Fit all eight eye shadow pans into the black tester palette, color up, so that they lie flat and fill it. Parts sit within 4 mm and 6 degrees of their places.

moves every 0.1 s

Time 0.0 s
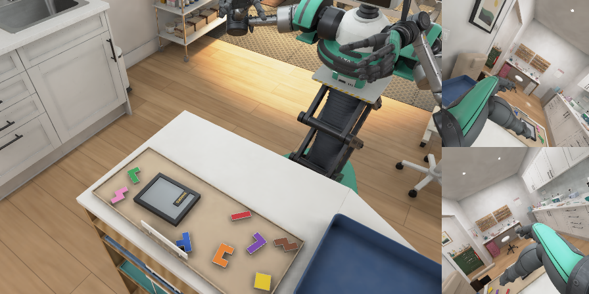C547 R513599479505526404405471487096t515488623i521606624m504606625r487607622l472604602e514654585 L576603425404528490493514599096t515512623i521394624m504394625r487393622l472396602e669658428

hold
B502500503
B507500511
B514500522
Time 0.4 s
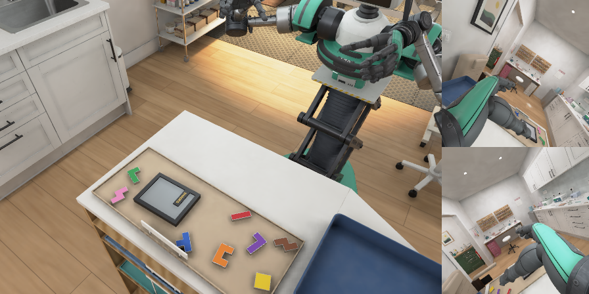C547 R513598476507526404405471485096t515488623i521606624m504606625r487607622l472604602e512654583 L578602423405528488491514599096t515512623i521394624m504394625r487393622l472396602e670658428

B521500532
B527501542
B532501550
R500500498 B535502556
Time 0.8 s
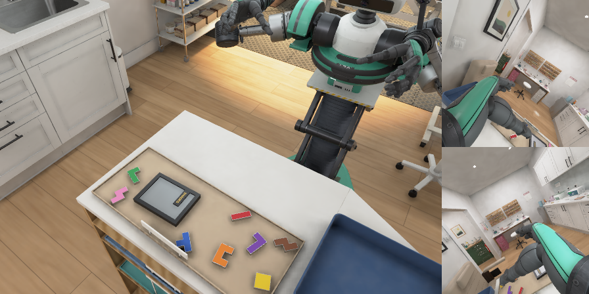C547 R515599455517526405407471475096t515488623i521606624m504606625r487607622l472604602e502654560 L585603409407528477481514597096t515512623i521394624m504394625r487393622l472396602e676658424

B538502561
B540502564
B540502564
B539502562
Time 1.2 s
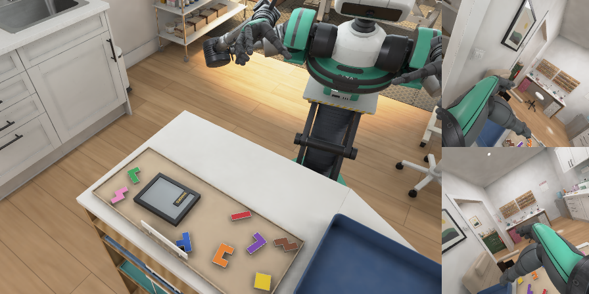C547 R525599417536526411415471457096t515488623i521606624m504606625r487607622l472604602e492654522 L603603386413528459461514591096t515512623i521394624m504394625r487393622l472396602e688658421

B537502559
B534501554
B529501546
B523501537
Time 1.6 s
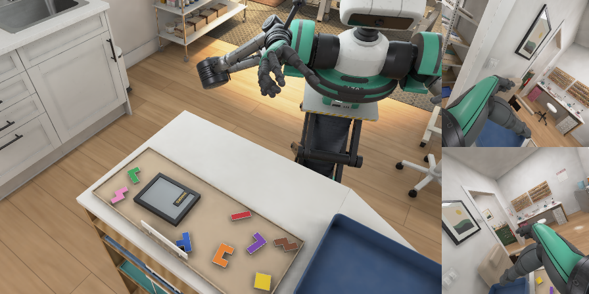C547 R538599390549527417422471444096t515488623i521606624m504606625r487607622l472604602e489654488 L619603372420528446448514584096t515512623i521394624m504394625r487393622l472396602e699658419

B517501527
B511500517
hold
hold
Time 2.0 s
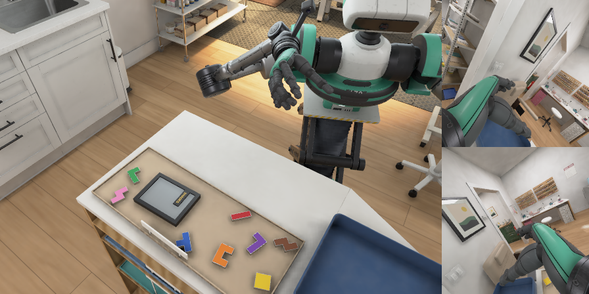C547 R542599383553527419424471441096t515488623i521606624m504606625r487607622l472604602e489654476 L624603368423528443445514582096t515512623i521394624m504394625r487393622l472396602e703658419

hold
hold
hold
hold
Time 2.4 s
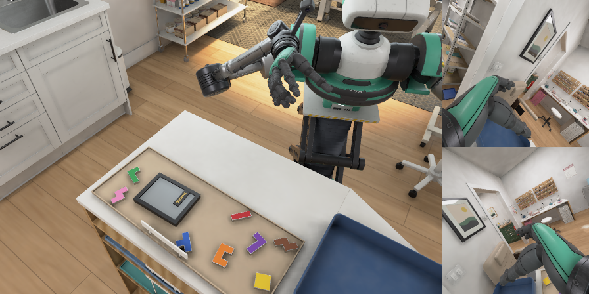C547 R542599384553526419424471441096t515488623i521606624m504606625r487607622l472604602e489654476 L624603369423528443445514582096t515512623i521394624m504394625r487393622l472396602e702658419

hold
hold
hold
Rm500497500
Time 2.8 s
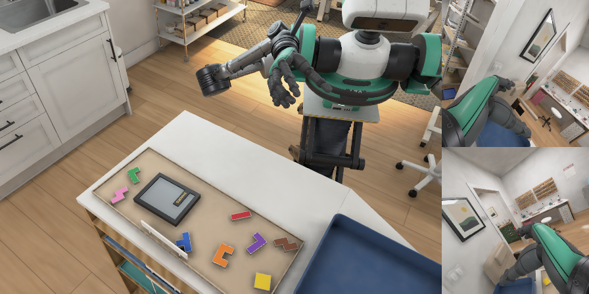C547 R542599384553526419424471441096t515488623i521606624m504606625r487607622l472604602e489654476 L624603369423528443445514582096t515512623i521394624m504394625r487393622l472396602e702658419

Ri498500500m500480498r500487501l500497502
Ri496500500m501453483r500460494l502476507
Ri495500500m502445459r502440468l506444494
Rm502462455r503451451l507440465
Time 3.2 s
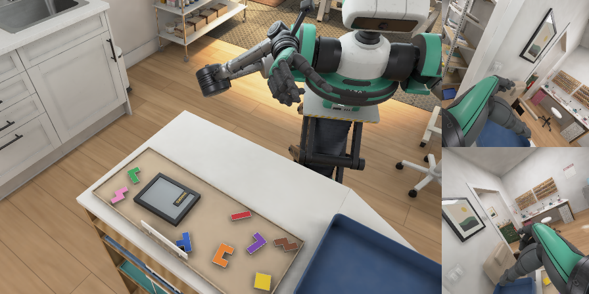C547 R542599384553526419424471441075t515488623i517605624m505550596r488551602l476559604e489654476 L624603369423528443445514582096t515512623i521394624m504394625r487393622l472396602e702658419

Ri498500500m501486469r503477455l504464454
Rr501496476l501493468
Rm500500496r500500492l500501486
Rr500500497
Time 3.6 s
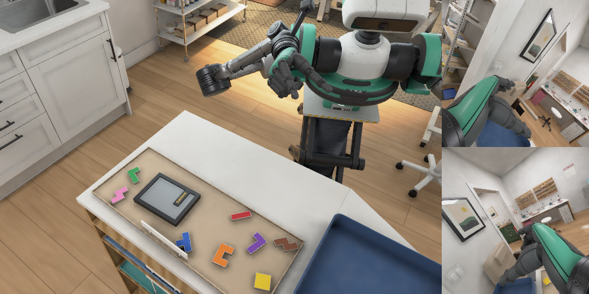C547 R542599384553526419424471441072t515488623i515605624m506544575r490540567l478539561e489654476 L624603369423528443445514582096t515512623i521394624m504394625r487393622l472396602e702658419

Rl501500498
R502500500500499499500l500500499
R505501500501497498500
R509502499502494496500
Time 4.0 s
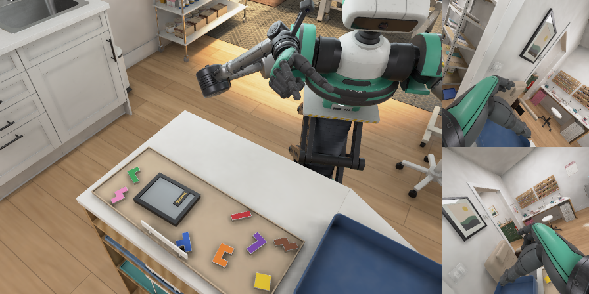C547 R543599384555526421425473439072t515488623i515606624m506544575r490540566l478539560e490655476 L624603369423528443445514582096t515512623i521394624m504394625r487393622l472396602e702658419

R512502499502492495500e500500500
R515501500502490493500
R518501501503488491500e501501498
R521500502504486490500e501502497
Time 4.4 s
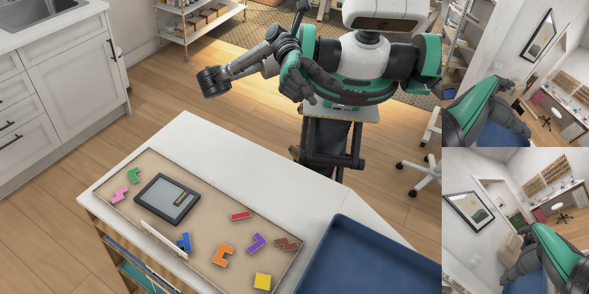C547 R551600384570522432434484427072t515488623i515606624m506544574r490540566l478539560e490655475 L624603369423528443445514582096t515512623i521394624m504394625r487393622l472396602e702658419

R523498504504484488500e501501497
R524496506504482485500e502502497
R524494508505481483500e502503497
R524490510505480481500e502503497
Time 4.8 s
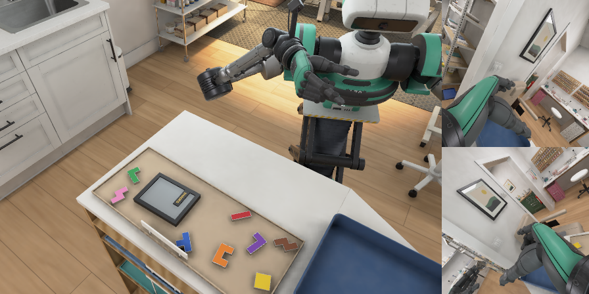C547 R560598387586510450450500413072t515488623i515606624m506544574r490540566l478539560e491656474 L624603369423528443445514582096t515512623i521394624m504394625r487393622l472396602e702658419

R523486512505479479500e502503496
R520481513505479476500e503504495
R515475514506479473500e503504495
R510471515507478471500e503504495
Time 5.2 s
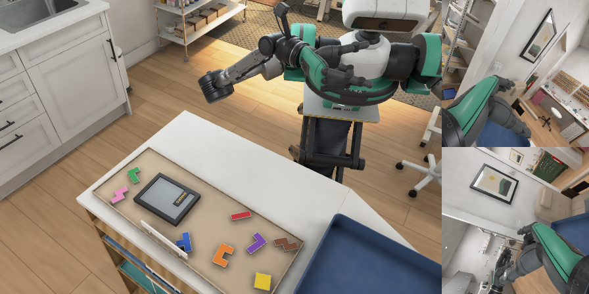C547 R570587394595476481486521403072t515488623i515606624m506544574r490540566l478539560e492657472 L624603369423528443445514582096t515512623i521394624m504394625r487393622l472396602e702658419

R503468515507478469500e504505494
R495464513508479466500e504506494
R486462510510479464500e504505494
R477462504511479462500e504505494
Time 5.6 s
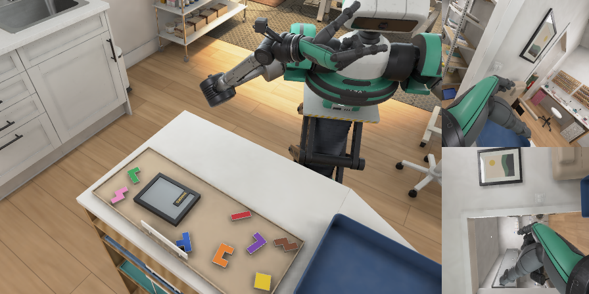C547 R566570400574433502529530409072t515488623i515606624m506544574r490540566l478539560e493659469 L624603369423528443445514582096t515512623i521394624m504394625r487393622l472396602e703658419

R468464498512480461500e505506493
R461468492514481459500e505506493
R454475485517482458500e505507494
R450483477519483458500e506506493
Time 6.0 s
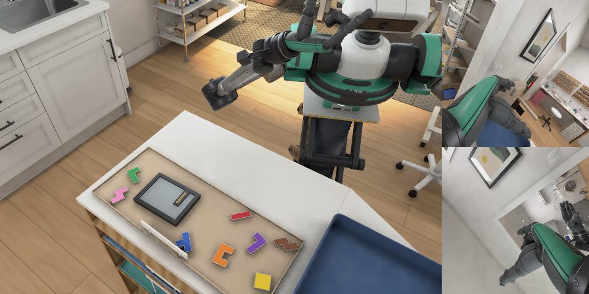C547 R546556395523403497567518428072t515488623i515606624m506544574r490540566l478539560e495661467 L624603369423528443445514582096t515512623i521394624m504394625r487393622l472396602e702658419

R448492470520483459500e506506493
R448502464522484459500
R451513459524484460500
R456523456525484461500e506506493
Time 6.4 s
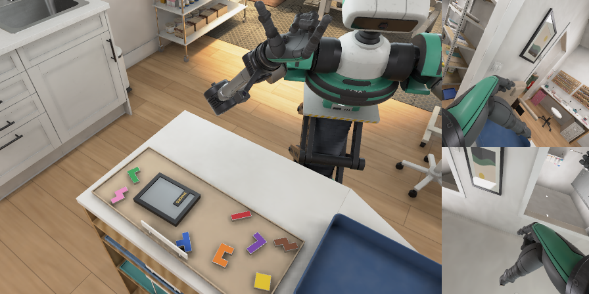C547 R523559378471411464585493448072t515488623i515606624m506544574r490540566l478539560e497663464 L624603369423528443445514582096t515512623i521394624m504394625r487393622l472396602e702658419

R463532454526484462500e507506492
R473541454528483464500e507506493
R483547457528483466500e506505494
R492552461528482468500e505505495
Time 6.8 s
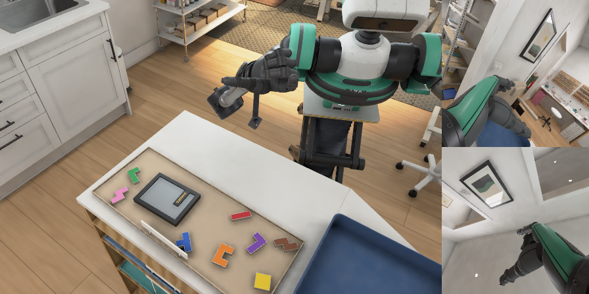C547 R511579358449456426586466461072t515488623i515606624m506544574r490540566l478539560e500665462 L624603369423528443445514582096t515512623i521394624m504394625r487393622l472396602e703658419

R498558465530482468500e504504496
R501566469533482467500e503504498
R502577475537483466500e500503502
R500588485541485463500e497502506
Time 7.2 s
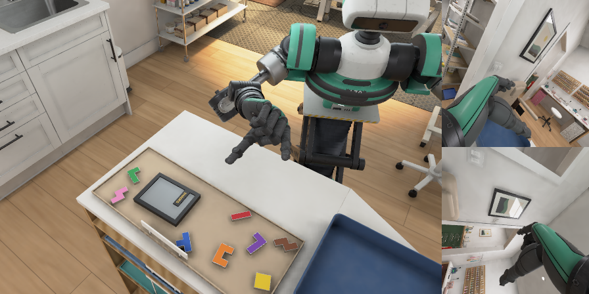C547 R512612345464521409573446458072t515488623i515606624m506544574r490540566l478539560e501667461 L624603369423528443445514582096t515512623i521394624m504394625r487393622l472396602e702658419

R497593497544488460500e494501510
R496590510545492460500e493500511
R497581521544496463500e493499511
R499568528542498467500e493498511
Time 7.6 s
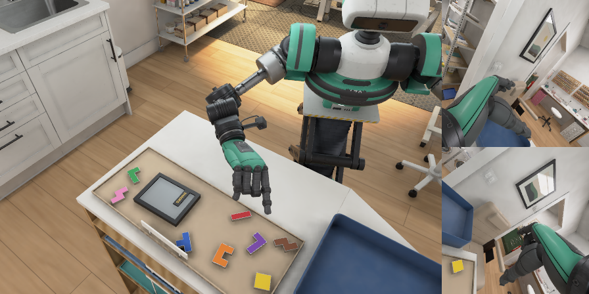C547 R512647350498577436550445433072t515488623i515606624m506544574r490540566l478539560e498668466 L624603369423528443445514582096t515512623i521394624m504394625r487393622l472396602e702658419

R500556532539499470500e494498510
R500545534535500473500e495499509
R500534534531501477500e495499508
R500526532528501481500e496498507
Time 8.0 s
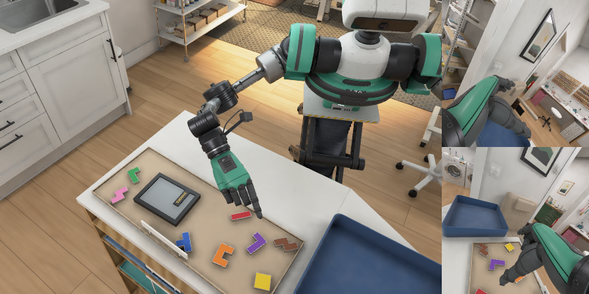C547 R514669367536592486531473409072t515488623i515606624m506544574r490540566l478539560e496667470 L624603369423528443445514582096t515512623i521394624m504394625r487393622l472396602e702658419

R500519529525501484500e497498505
R500513524521501486500e498498504
R500510520517501489500e498499504
R500506516512501492500
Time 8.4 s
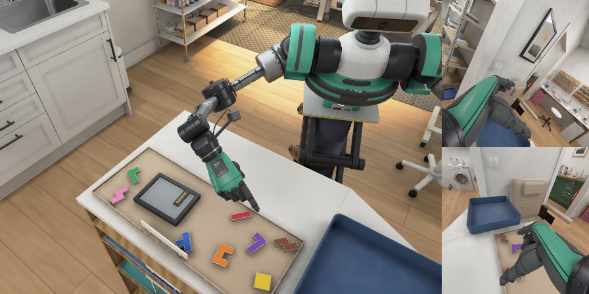C547 R514674378553584510526495404072t515488623i515606624m506544574r490540566l478539560e495667472 L624603369423528443445514582096t515512623i521394624m504394625r487393622l472396602e702658419

R500504511509500494500
R500502506
R500500502502500499500
R500499501
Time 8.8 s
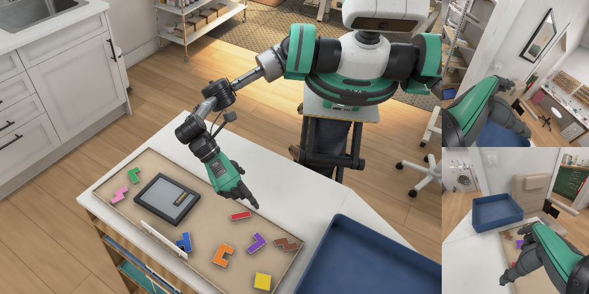C547 R514675381557581515525500403072t515488623i515606624m506544574r490540566l478539560e494667473 L624603369423528443445514582096t515512623i521394624m504394625r487393622l472396602e702658419

hold
hold
R497509499t500503501i500498501
R494519498t500508502i500492502
R492531498500500501500t500511501i500488501
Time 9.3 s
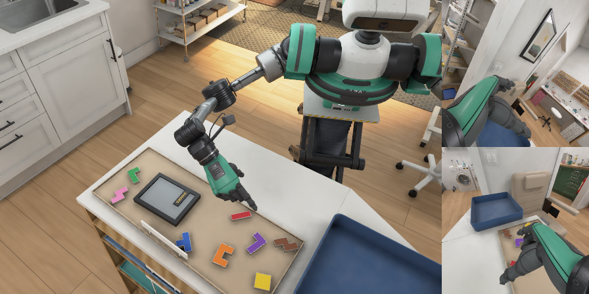C547 R514677381557581515526500403069t515489624i515604624m506544574r490540566l478539560e495668473 L624603369423528443445514582096t515512623i521394624m504394625r487393622l472396602e702658419

R491538498499501501500t500512500i500489500
R492539499t500510500i500493499
R494532499t500511500i500492500
R496523499t500512500i500488500
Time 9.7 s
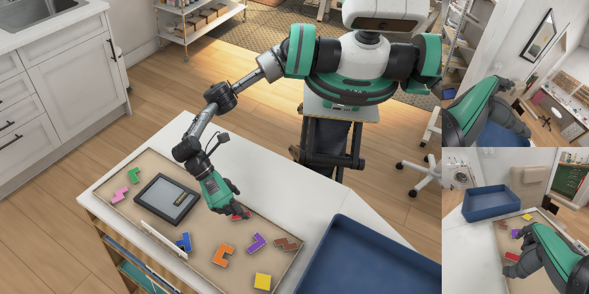C547 R510694380556581514525499403045t515506625i515588626m506544574r490540566l478539560e496672475 L624603369423528443445514582096t515512623i521394624m504394625r487393622l472396602e702658419

R498515500500500501500t500511500i500489500
R500508500t500510500i500490500
R500503500t500509500i500495500
R500501500t500502500i500495500
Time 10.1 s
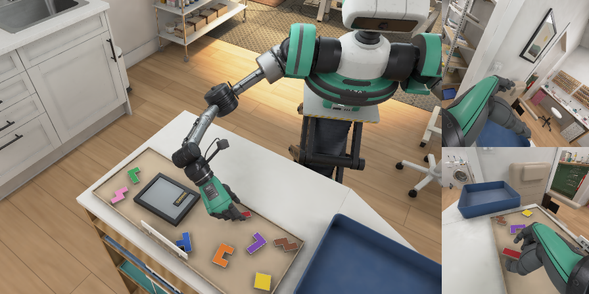C547 R509698380556582514525500403026t515519625i516575626m506544574r490540566l478539560e497673475 L624603369423528443445514582096t515512623i521394624m504394625r487393622l472396602e702658419

Rt500502500
Rt500502499i500495499
Rt501511498i501488498m500500497r500501498l501501498
Rt500502500i500498500m500500499r500501500l501500500
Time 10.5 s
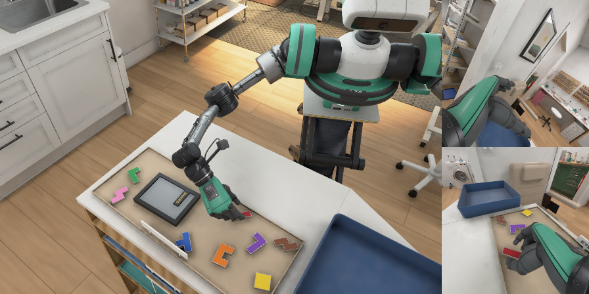C547 R509699380556582514525500403017t516524624i516568625m506544574r490540566l478539559e497674475 L624603369423528443445514582096t515512623i521394624m504394625r487393622l472396602e702658419

R500501500t499498501i499503501m500500501
R501502500i499506501r500500501
R501504500
R501504500
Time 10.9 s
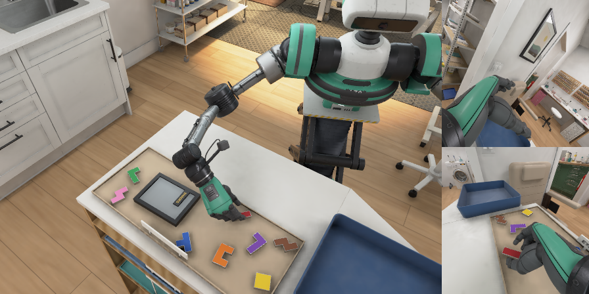C547 R510700379556582514525500403021t515522625i515571626m506544574r490540566l479539560e497674475 L624603369423528443445514582096t515512623i521394624m504394625r487393622l472396602e702658419

R500504500
R500505500
R500505500
R500504500
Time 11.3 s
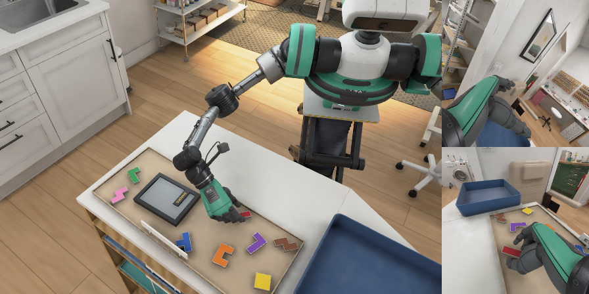C547 R510702379556582514525500403021t515522625i515572626m506544574r490540566l479539560e497675475 L624603369423528443445514582096t515512623i521394624m504394625r487393622l472396602e702658419

R500503501
R500503501
R500503500
R500503500
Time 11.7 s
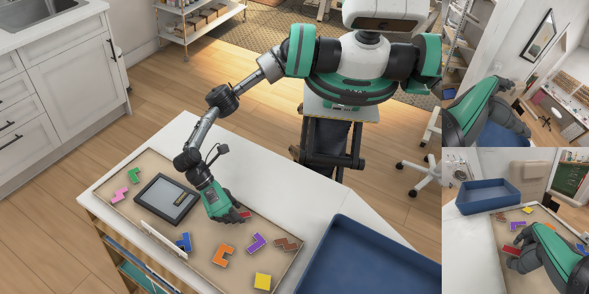C547 R510703380556582514525500403021t515522625i515572626m506544574r490540566l479539560e497675475 L624603369423528443445514582096t515512623i521394624m504394625r487393622l472396602e702658419

R500503500
R500503500
hold
hold
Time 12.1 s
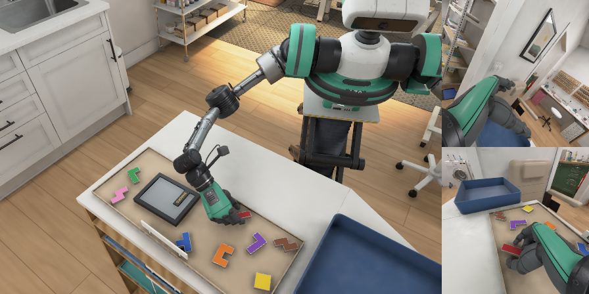C547 R510704379556582514525500403021t515522625i515572626m506544574r490540566l479539560e498675475 L624603369423528443445514582096t515512623i521394624m504394625r487393622l472396602e702658419

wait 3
R499500501
hold
R500501500
hold
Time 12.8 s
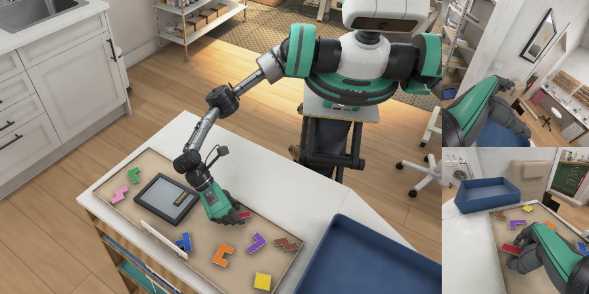C547 R509705380556582514525500403021t515521625i515572626m506544574r490540566l479539560e498675475 L624603369423528443445514582096t515512623i521394624m504394625r487393622l472396602e702658419

hold
hold
R502499498t500508500i499494500
R503498496500500501500
Rt500508500i500494500
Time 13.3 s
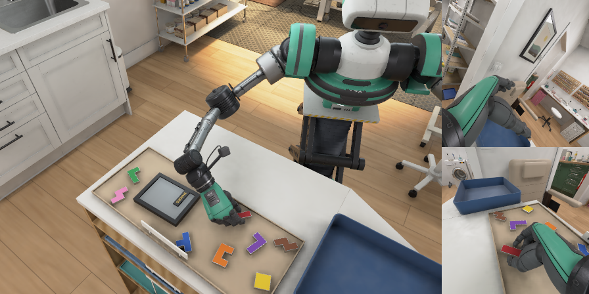C547 R510704378555582514525500403012t515528625i515567626m506544574r490540566l479539560e498675474 L624603369423528443445514582096t515512623i521394624m504394625r487393622l472396602e702658419

Rt500506500i501493500
Rt500506500i501493500
Rt500506500i501493500
Rt500504498i500495498
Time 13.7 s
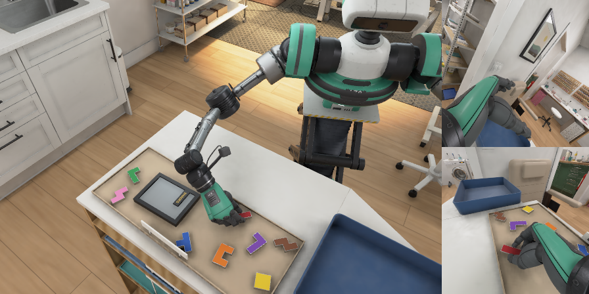C547 R510704378555582514525500403006t515532626i515563627m506544574r490540566l479539560e498675474 L624603369423528443445514582096t515512623i521394624m504394625r487393622l472396602e702658419

Rt501507497i501493497m500500497r500500497l500500498
Rl500500497
Rm500500497r500500497
Rm500500497r500500497l501500497
hold
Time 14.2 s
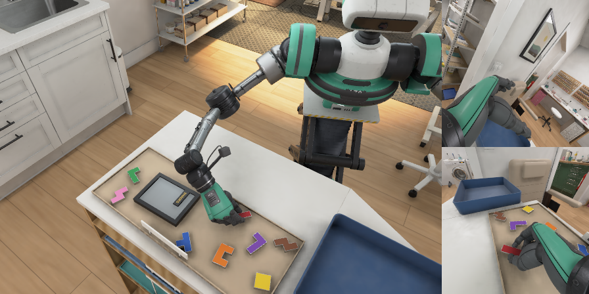C547 R510704378555582514525500403006t515532624i516562625m506544570r490540562l479539556e498675474 L624603369423528443445514582096t515512623i521394624m504394625r487393622l472396602e702658419

R500499500m500500497r500501497l500501498
R496493502500504500500
R492488504500509500500m500500497l500501499e491494516
R487487506500517500500e486492528
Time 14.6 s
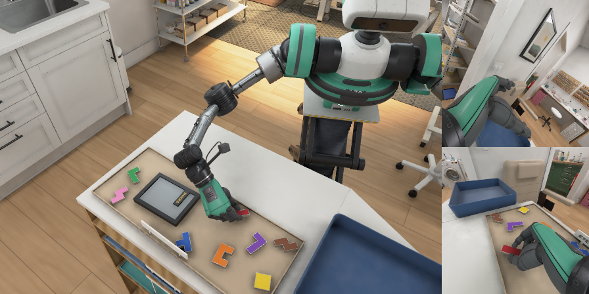C547 R508701379556582509516500401006t515532624i516562625m506544567r491541560l479540554e496674477 L624603369423528443445514582096t515512623i521394624m504394625r487393622l472396602e702658419

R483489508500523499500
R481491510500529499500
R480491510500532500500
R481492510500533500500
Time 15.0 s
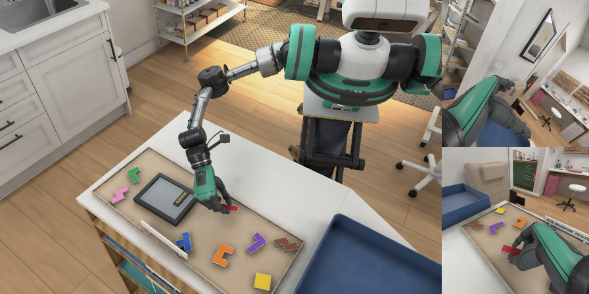C547 R500698382555582485474500404006t515532624i516562625m506544566r491541560l479540554e490668494 L624603369423528443445514582096t515512623i521394624m504394625r487393622l472396602e702658419

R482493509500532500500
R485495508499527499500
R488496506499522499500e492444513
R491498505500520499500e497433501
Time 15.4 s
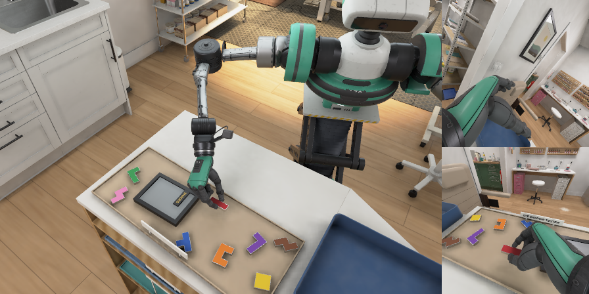C547 R494695384545582465440499420006t515532624i516562625m506544566r491541559l479540554e485648505 L624603369423528443445514582096t515512623i521394624m504394625r487393622l472396602e702658419

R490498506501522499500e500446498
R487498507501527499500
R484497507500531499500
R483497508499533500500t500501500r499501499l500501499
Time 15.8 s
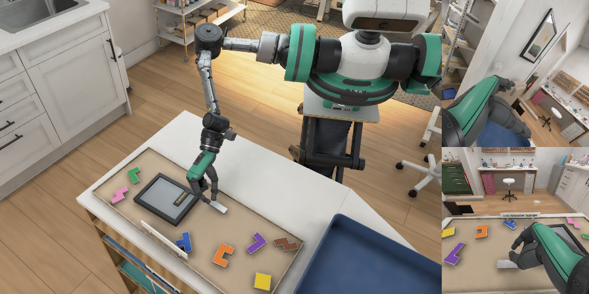C547 R489695386532582453417500444000t516538623i516556624m506544566r491541559l479540554e485634505 L624603369423528443445514582096t515512623i521394624m504394625r487393622l472396602e703658419

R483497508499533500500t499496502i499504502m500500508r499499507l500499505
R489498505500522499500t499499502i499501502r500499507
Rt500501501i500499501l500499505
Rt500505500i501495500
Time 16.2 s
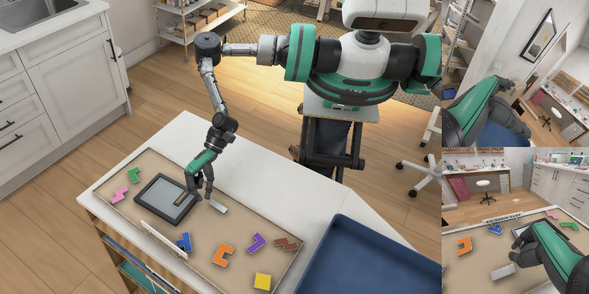C547 R483694388517582445404500471000t515537625i516558626m506544574r490540566l479539559e485642505 L624603369423528443445514582096t515512623i521394624m504394625r487393622l472396602e702658419

R500499500500500500500t500502500i500497500
R500495500t500492500i499507500
R500490500t500485500i499514500
R500488501
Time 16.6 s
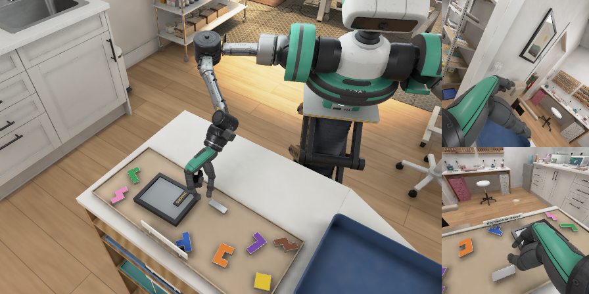C547 R483691388517581444404500471010t515529625i515565626m506544574r490540566l478539560e485641505 L624603369423528443445514582096t515512623i521394624m504394625r487393622l472396602e702658419

R500489501t500493500
R501493500
R500496500
hold
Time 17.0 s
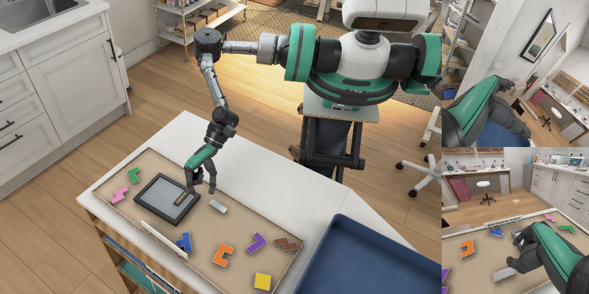C547 R484689388517582445404500471017t515525625i515569626m506544574r490540566l478539560e485638505 L624603369423528443445514582096t515512623i521394624m504394625r487393622l472396602e702658419

hold
R501498499502496501500
R502497498505491502500t500494500i500505500
R502497497509485504500t500489500i500511500
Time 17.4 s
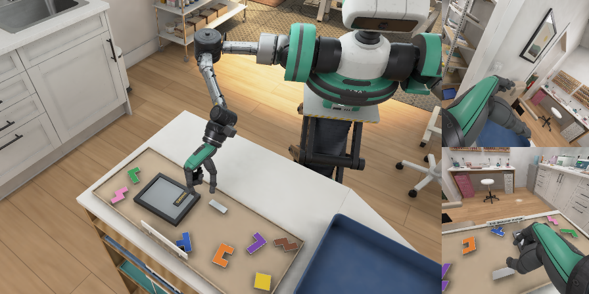C547 R484688388520585450407500463021t515522625i515572626m506544574r490540566l478539560e485639505 L624603369423528443445514582096t515512623i521394624m504394625r487393622l472396602e702658419

R502498497512480506500t500484500i500516500
R503499497513477508500t500485500i500515500
R504499496514474510500
R506500495514472511500
